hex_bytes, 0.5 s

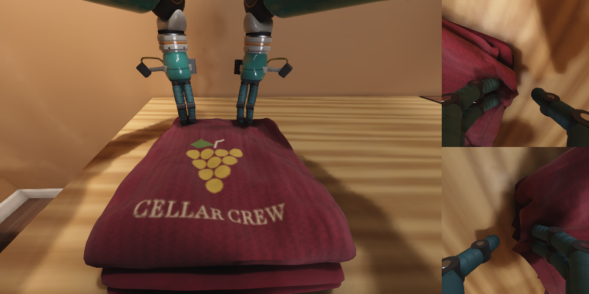R 75 183 379, -2 100 -7, -35 -7 -93, 40, tips 0 -29 145, 12 28 146, -12 29 147. L -97 180 369, 3 100 -7, -35 8 93, 40, tips 0 29 145, 12 -28 146, -12 -28 146. Base. Head 0 38. Camera 250, 0 62 79, 100 0 0

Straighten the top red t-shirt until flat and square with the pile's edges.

81182A6258767FF7AEAE58008008008008008008008008008077DA62878F7DF858AF3800800800800800800800800800800800800800800
